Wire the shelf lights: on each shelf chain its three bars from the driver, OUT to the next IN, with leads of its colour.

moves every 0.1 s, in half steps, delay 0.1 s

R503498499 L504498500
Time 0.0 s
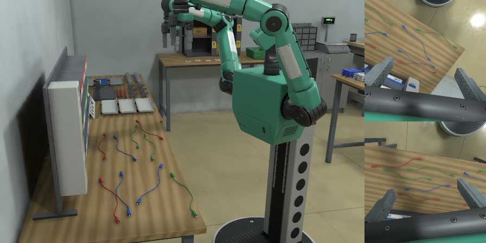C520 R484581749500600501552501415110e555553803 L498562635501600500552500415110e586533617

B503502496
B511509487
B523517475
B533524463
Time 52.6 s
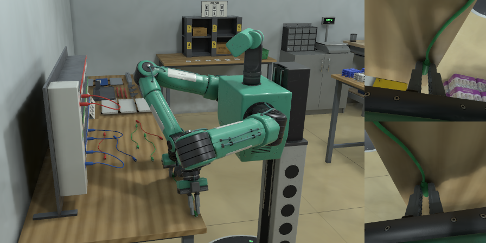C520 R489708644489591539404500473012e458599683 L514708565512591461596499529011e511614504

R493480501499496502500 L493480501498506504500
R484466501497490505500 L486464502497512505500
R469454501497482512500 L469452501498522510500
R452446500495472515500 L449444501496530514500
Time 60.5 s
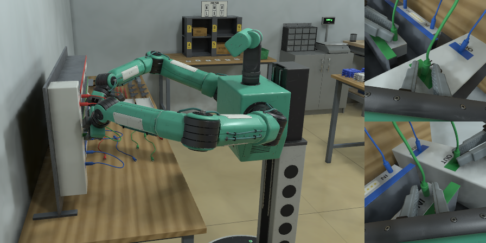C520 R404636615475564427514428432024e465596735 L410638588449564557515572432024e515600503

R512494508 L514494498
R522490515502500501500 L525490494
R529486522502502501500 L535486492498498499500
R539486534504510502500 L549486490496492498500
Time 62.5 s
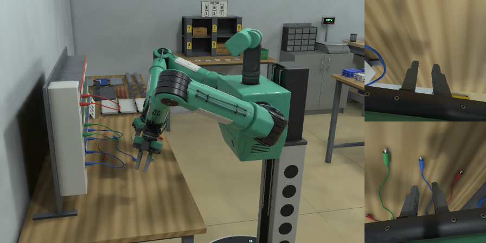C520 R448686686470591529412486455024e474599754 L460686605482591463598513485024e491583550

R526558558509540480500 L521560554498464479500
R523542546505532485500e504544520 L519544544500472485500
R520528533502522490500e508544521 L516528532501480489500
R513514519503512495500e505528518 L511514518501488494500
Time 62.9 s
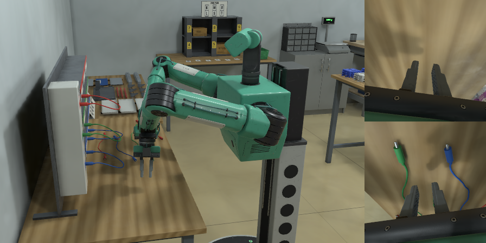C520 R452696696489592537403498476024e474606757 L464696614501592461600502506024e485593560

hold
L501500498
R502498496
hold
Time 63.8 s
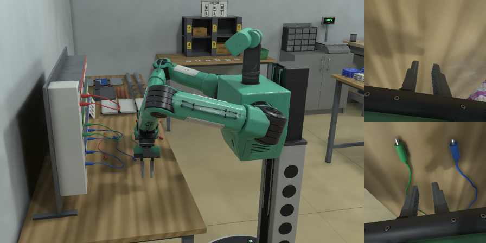C520 R453697698492592539402500479024e475609759 L464697616504592461600500509024e484595562

hold
B500498500
B500493500
B500484500
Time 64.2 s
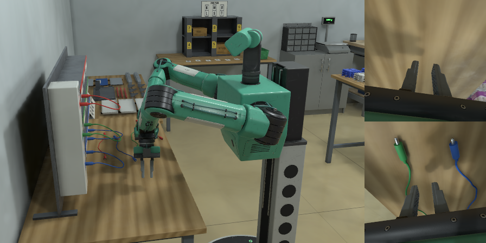C520 R453697699492592539402500479024e474609760 L464697617504592461600500509024e484595563

B500474500
B500465500
L501498503 B501458500
B501451500
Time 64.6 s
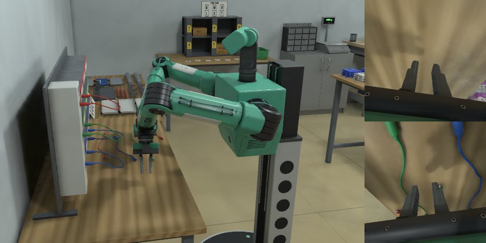C520 R450697710492592539402500479024e473609769 L462697629504592461600500509024e482595573

B501445500
B500440500
B500436500
B501433500
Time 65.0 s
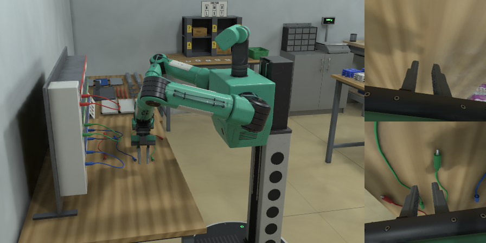C520 R445697735492592539402500479024e467609793 L456697653504592461600500509024e477595596

B501431500
B501431500
B501433500
R503496497500500500500 B501434500
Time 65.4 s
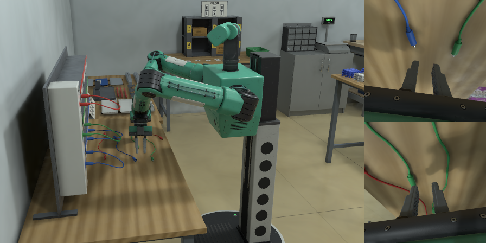C520 R438698765492592539402500479024e461609822 L449697683504592461600500509024e470595625

B501439500
B500444500
B500448500
B501455500
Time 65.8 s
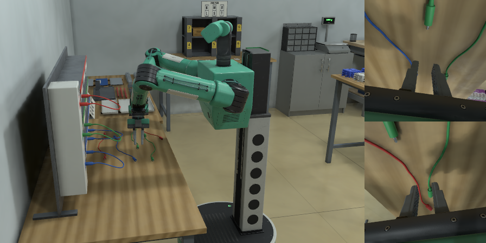C520 R433698790492592538402500479024e455609848 L444697708504592461600500509024e465595651

B501463500
R502498496 B500471500
B500480500
B500489500
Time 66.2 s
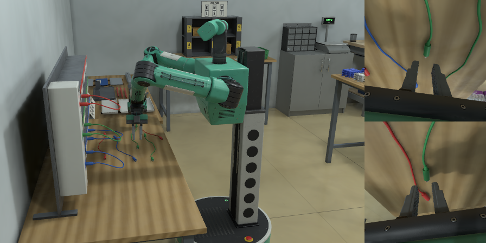C520 R429698805492592538402500479024e451609865 L440697723504592461600500509024e461595668

hold
hold
hold
hold
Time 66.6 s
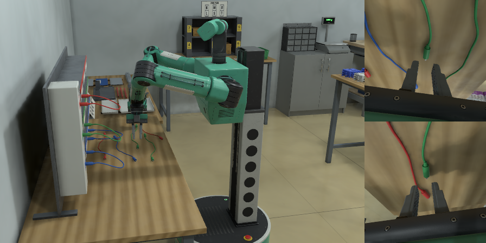C520 R429697806492592538402500479024e451609868 L440697724504592461600500509024e460595671

hold
R501508498500504500500 L503510497500498500500
R499518493502508501500 L503522493498494499500
R498528490502510501500 L502534492497492501500
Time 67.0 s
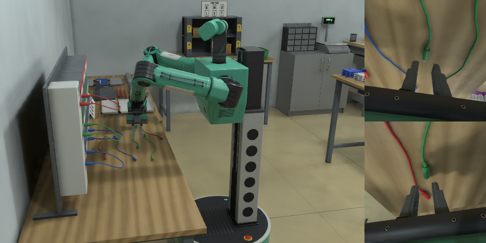C520 R429699807493592539402500481024e451610868 L441699724504592461599500510024e460596671

R498536490502510501500 L503542493499494502500
R499534493502508501500 L504536495500496500500
R500524496 L503526497
R503516499 L503516499
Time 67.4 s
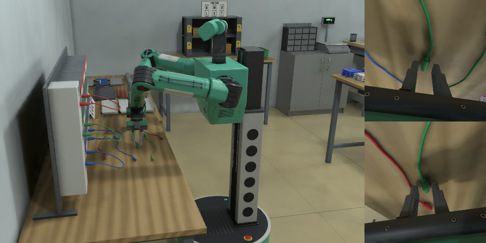C520 R428706805495591541401500488024e447614863 L441707723506591460599500515024e459601672

R503508499 L501508498
R503502499
hold
R503502499500500500477 L501504498500500500476
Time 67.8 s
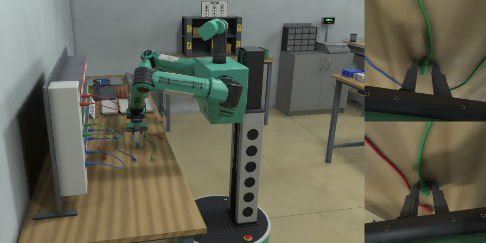C520 R428708805495591541401500488023e446615863 L441708723506591460599500514024e458603673

hold
hold
hold
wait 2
R500498500 L501498498
